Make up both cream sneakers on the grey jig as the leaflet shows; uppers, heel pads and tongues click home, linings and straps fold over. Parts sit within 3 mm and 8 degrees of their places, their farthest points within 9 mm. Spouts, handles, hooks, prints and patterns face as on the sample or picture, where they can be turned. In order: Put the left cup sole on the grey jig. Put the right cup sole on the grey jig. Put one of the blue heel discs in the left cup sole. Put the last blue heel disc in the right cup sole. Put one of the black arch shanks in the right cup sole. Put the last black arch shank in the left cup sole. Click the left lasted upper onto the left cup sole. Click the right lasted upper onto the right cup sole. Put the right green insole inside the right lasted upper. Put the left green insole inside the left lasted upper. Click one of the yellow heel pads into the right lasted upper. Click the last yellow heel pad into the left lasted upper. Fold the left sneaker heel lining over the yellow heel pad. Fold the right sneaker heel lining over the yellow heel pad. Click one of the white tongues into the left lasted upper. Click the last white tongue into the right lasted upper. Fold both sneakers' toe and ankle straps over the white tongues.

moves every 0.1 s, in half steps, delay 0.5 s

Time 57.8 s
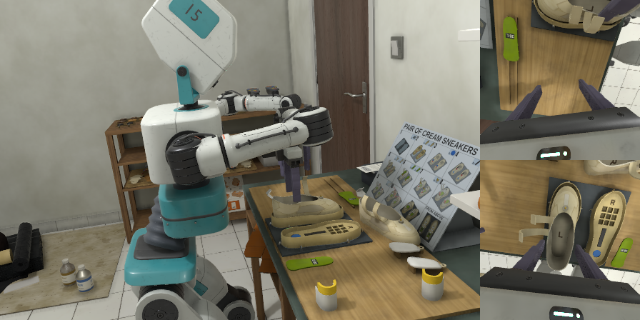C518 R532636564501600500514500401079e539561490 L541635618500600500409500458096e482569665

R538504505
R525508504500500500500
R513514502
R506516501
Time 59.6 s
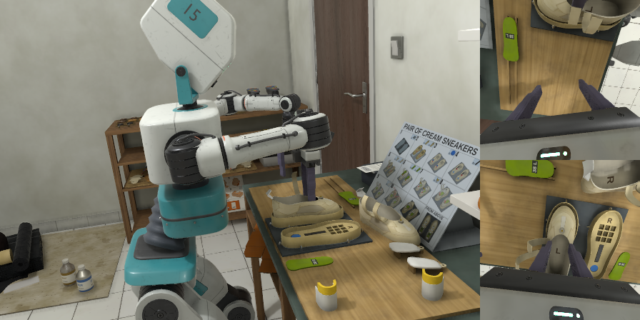C518 R545639566500600500514500401043e539565492 L540634618500600500409500458096e482569665

R512452432501502498500 L566460412491500496500e572480445
R518486397500502500525 L570470410491500496500e567486442
R519504382 L572494409489500495500
R520508380499502502500e491498388 L572518411489500495500
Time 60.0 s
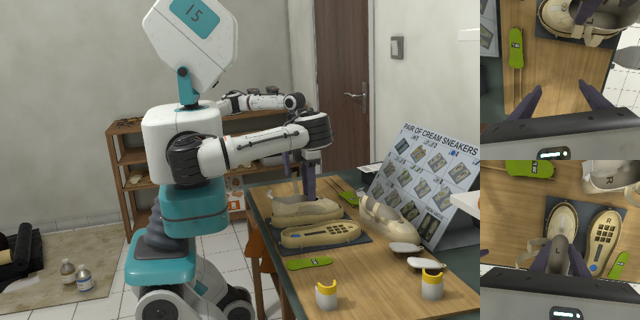C518 R546637565500600499514499401043e539564492 L546632611501600497409500458096e486569663

R520510380 L569532411489500495500
R519510382 L572536411490500493500
R517512381 L572538411490500493500
R519512382497502501500 L571538412490500493500
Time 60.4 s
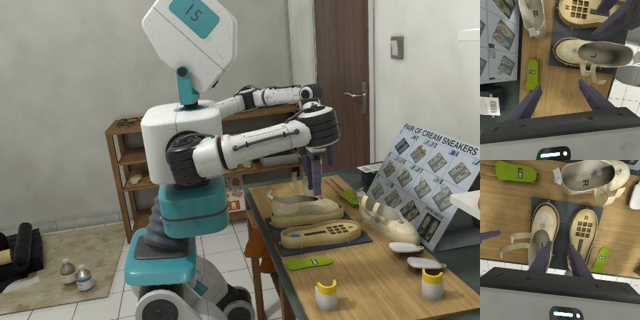C518 R549629548501600500514500401043e540559477 L561624592504599491409500458096e502564651

R519510382 L566536417490500493500e536518420
R519510382500502500500e446506415 L560534425492500494500
R519510386 L548524444494498495500
R516508396498502499500 L532518462496498496500
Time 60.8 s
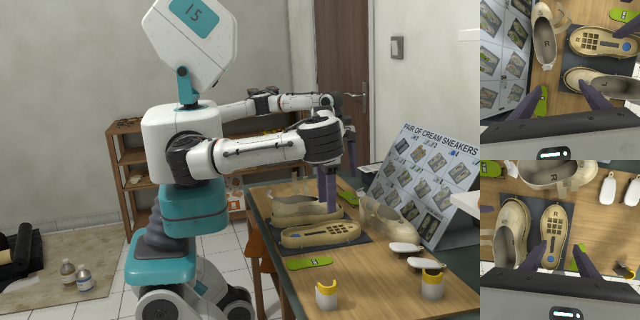C518 R553631521500600501513501401068e537560451 L577631572507598483409499459096e515568635

R512506423 L517510484497500496500
R508504448
R504502473
hold
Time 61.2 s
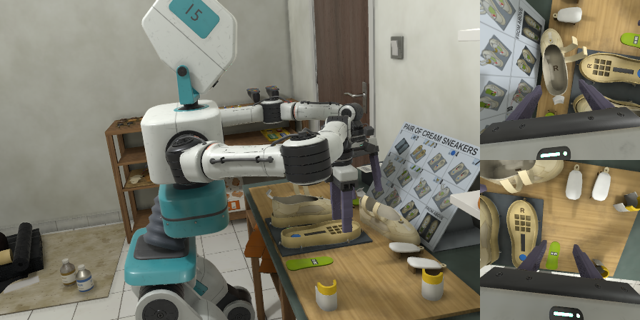C518 R557633498500600501511501401068e526562429 L590637555510597477409499459096e523572616

hold
L500502500
hold
hold
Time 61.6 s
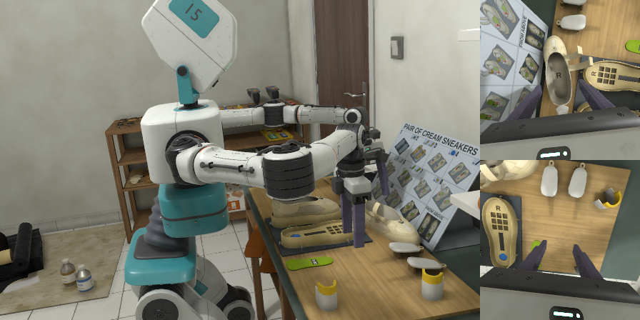C518 R559635479500600500511500401068e516564418 L594640550511596475409500458096e525574610

L504518497
L505534494
L504540491
L505536489
L506534492
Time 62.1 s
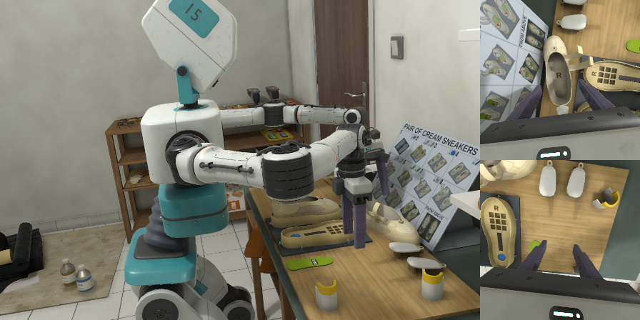C518 R560635479500600500511500401068e516564418 L594640550512596475409500458096e525574610

L504528493
L502516496
hold
L500500500
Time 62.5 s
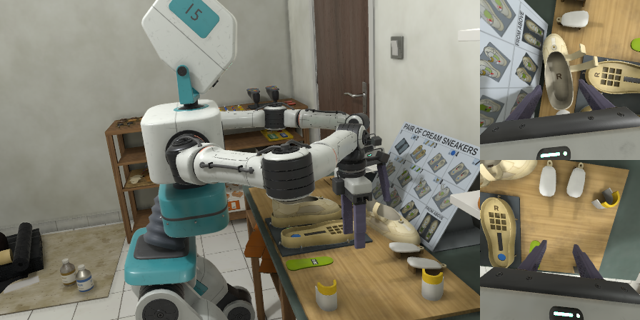C518 R560635479500600500511500401068e516564418 L595646549511596475409500458096e525577608

L500500500500500500466
L500500500
hold
hold
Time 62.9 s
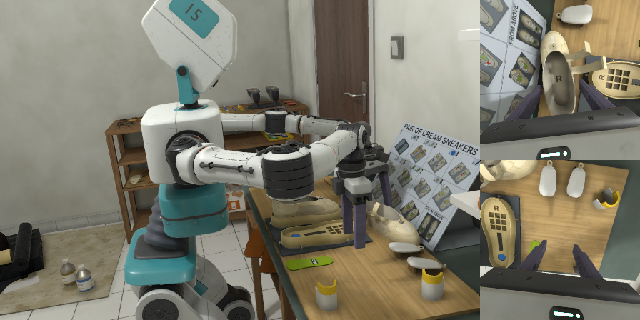C518 R560635479500600500511500401068e516564418 L596651548511596475409500458096e525581605

hold
hold
hold
hold
L500472500
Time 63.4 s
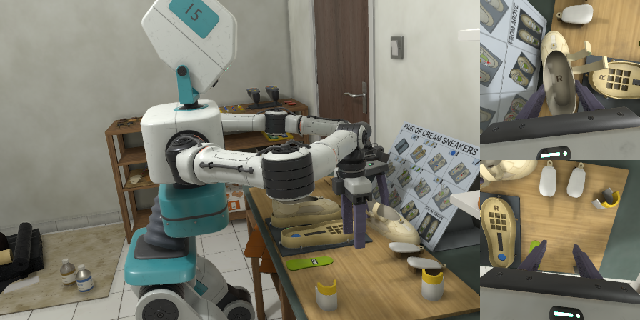C518 R560635479500600500511500401068e516564418 L596652548512596475409500458072e525581605

L496444498500498500500
R500500500 L483436494500490500500
L465442489500478500500
Re500502500 L438458480500462500500e492466547
L415478473499448502500e490470547
L402492469499440502500e491474531
Re498492499 L396496466499438502500
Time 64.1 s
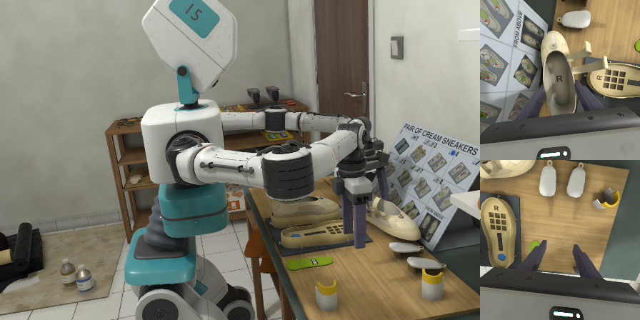C518 R560635479500600500511500401068e516564418 L595646547512596475409500458072e525578606

L394496467498436504500
L394496467498436504500
L394500467499436502500
L395498468499438502500
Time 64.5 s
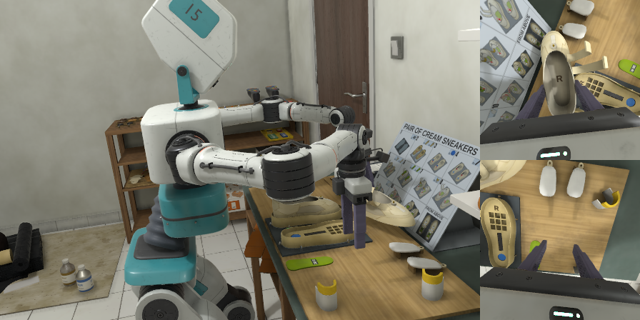C518 R560635479500600500511500401068e516565418 L583636543519596480425501434072e523571616

L406496473499444502500
L424500478499454502500
L450510484499470502500
L473518491499484502500
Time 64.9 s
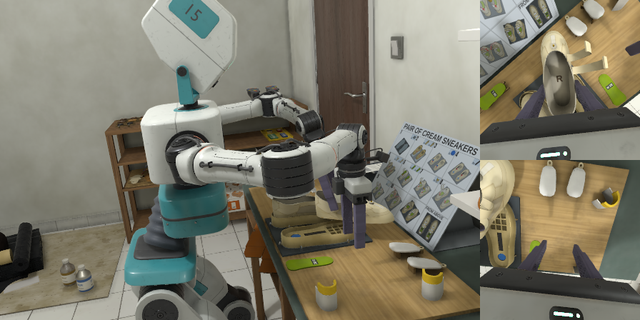C518 R560635479500600500511500401068e516564418 L559635536526596490465500406072e523566615

L488514496
hold
L500500500500500500500
hold
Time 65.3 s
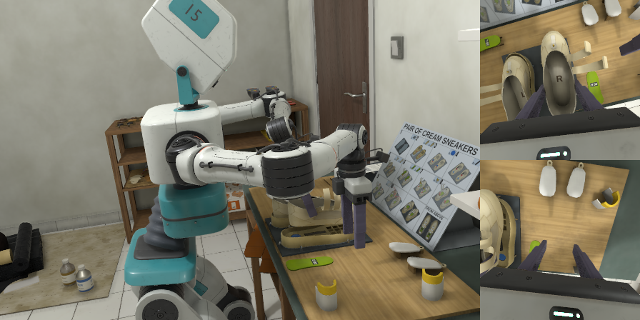C518 R560635479500600500511500401068e516564418 L541635531528596501502500400072e526565604

L500502500
L500514500
L502526501
L502528501
